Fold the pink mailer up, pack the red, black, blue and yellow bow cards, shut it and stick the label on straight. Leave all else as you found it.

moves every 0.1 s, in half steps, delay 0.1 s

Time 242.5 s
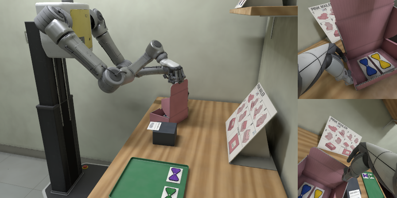C520 R539595561514598489577482439010t517532622i518569623m507547580r489543571e455577521 L548640601478593472422500562018t516474619i518427620m507453578r489457570e457593657

R501516498t501504500i501495500
R503506499t500502499i500498499
Rt501507498i501493497m500501498r500500498
Rt500502500i500498500m500501500r500500499
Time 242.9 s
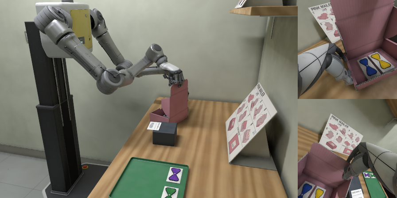C520 R540598561514598489577482439004t517536622i519566623m506546580r489543571e454577521 L548640601478593472422500562018t516474619i518427620m507453578r489457570e457593657

Rt500502499i500497499
Rt500507498i501492497m500500498r500500498
Rt501514495i503486493m500500496r500500497
R500502500t501516494i503485492r500500497
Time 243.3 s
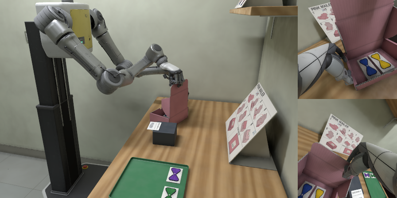C520 R540598561514598489577482439000t518542620i520559621m506547577r489543569e454577521 L548640601478593472422500562018t516474619i518427620m507453578r489457570e457593657

Rt501515494i502486493m500500497r500500497
R493502506491500491500t501515494m500500497r500500497
R482502514481500480500t501515494i501486493m500500497r500500497e493508497
R478506518476500471500t502515494m500500497r500501497e491510496
